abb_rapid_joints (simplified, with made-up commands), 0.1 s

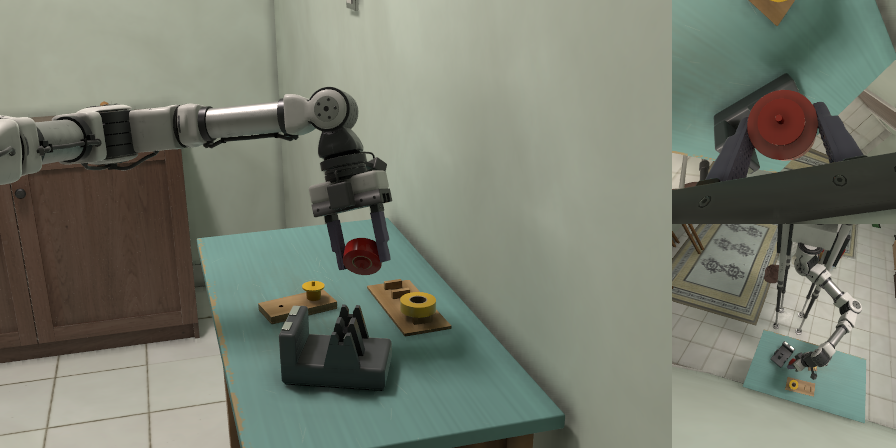R joints -64 80 84 95 82 82 -82, 771 63 145, 7 -40 -91, 77 -56 30, 57. Torso joints 671. Camera 433 -993 608, 25 90 -35, 96 -28 -3
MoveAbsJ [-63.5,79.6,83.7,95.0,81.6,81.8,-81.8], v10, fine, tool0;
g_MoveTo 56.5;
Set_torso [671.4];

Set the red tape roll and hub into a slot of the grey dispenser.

MoveAbsJ [-64.0,76.1,82.3,94.6,75.1,82.9,-82.6], v200, fine, tool0;
g_MoveTo 46.7;
